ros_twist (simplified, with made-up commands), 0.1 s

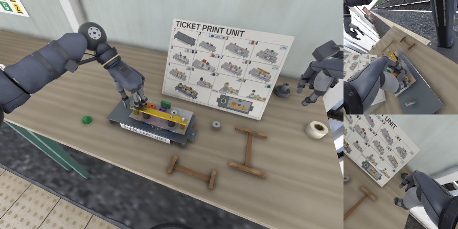R 469 -370 1052, 0 0 -100, 98 -18 0, 19, tips 15 23 125, 15 71 126, 6 43 74, -10 41 66, -21 39 60. L 527 123 964, -1 0 -100, 49 87 0, 19, tips 20 -31 124, 23 -64 125, 5 -67 126, -10 -43 56, -22 -42 51. Base. Head 0 50. Camera 138 -12 1373, 64 1 -77, 0 -100 -1

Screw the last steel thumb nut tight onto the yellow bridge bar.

right_twist: {linear: {x: 0.000, y: 0.000, z: 0.000}, angular: {x: 0.00, y: 0.00, z: 0.00}}
right_gripper: {position: 0.018}
right_thumb: {thumb_x: 0.000, thumb_y: 0.000, thumb_z: 0.000}
right_index: {index_x: 0.000, index_y: 0.000, index_z: 0.000}
right_middle: {middle_x: 0.000, middle_y: 0.000, middle_z: 0.000}
right_ring: {ring_x: 0.000, ring_y: 0.000, ring_z: 0.000}
right_little: {little_x: 0.000, little_y: 0.000, little_z: 0.000}
left_twist: {linear: {x: 0.000, y: 0.000, z: 0.000}, angular: {x: 0.00, y: 0.00, z: -0.61}}
left_gripper: {position: 0.004}
left_thumb: {thumb_x: 0.007, thumb_y: -0.011, thumb_z: 0.000}
left_index: {index_x: 0.000, index_y: 0.000, index_z: 0.000}
left_middle: {middle_x: 0.000, middle_y: 0.000, middle_z: 0.000}
left_ring: {ring_x: 0.000, ring_y: 0.000, ring_z: 0.000}
left_little: {little_x: 0.000, little_y: 0.000, little_z: 0.000}
cmd_vel: {linear: {x: 0.000, y: 0.000}, angular: {z: 0.00}}
head: {pan: 0.00, tilt: 0.00}
